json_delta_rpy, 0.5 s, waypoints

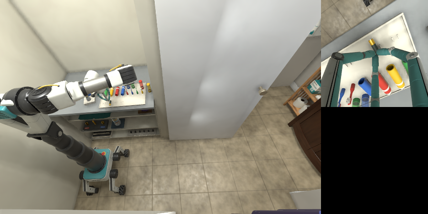R 389 -246 67, 11 1 -99, 86 51 10, 3, tips 0 -5 199, 10 6 199, -4 5 199. Base. Camera -407 -776 998, 59 7 -81, -2 -100 -9

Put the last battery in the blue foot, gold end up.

{"arm": {"position": {"x": 34.5, "y": 57.6, "z": 89.2}, "rotation": {"roll": 19.8, "pitch": 11.2, "yaw": -22.0}, "thumb": {"thumb_x": 0.0, "thumb_y": -1.7, "thumb_z": 0.8}, "index": {"index_x": -0.3, "index_y": -0.3, "index_z": -0.1}, "middle": {"middle_x": -0.8, "middle_y": -1.9, "middle_z": 0.0}}, "base": {"forward": 0.1, "left": 0.0, "turn_left": 0.0}}
